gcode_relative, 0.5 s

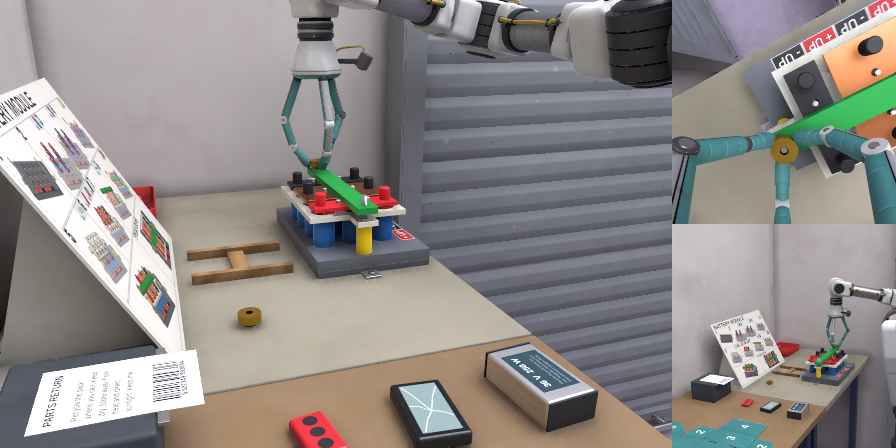R 412 -550 109, -1 0 -100, 86 51 -1, 21, tips 0 -16 198, 15 8 199, -16 7 199. Base. Camera 709 389 320, -31 -90 -31, -94 33 -1

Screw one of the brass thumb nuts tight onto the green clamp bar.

G91 G1 X-0.6 Y1.3 Z-0.1 A0.1 B-0.1 C-60.6 S6.2
M100 (index) 1.8 0.7 0.3
M100 (middle) 0.5 1.0 -0.4
